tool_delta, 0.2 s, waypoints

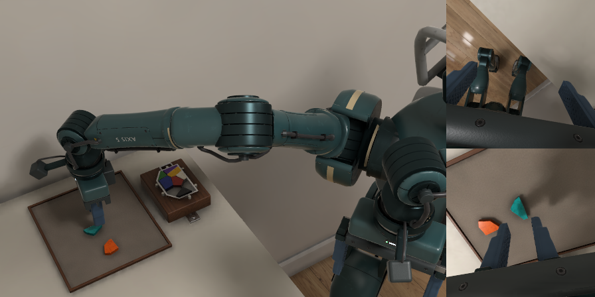R -242 928 811, 0 100 1, -40 -1 92, 30. L 216 709 500, 0 100 0, -89 0 45, 110. Base. Camera 984, 0 68 73, 100 0 0

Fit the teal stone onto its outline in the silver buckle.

R510498514501500484500 B500500500
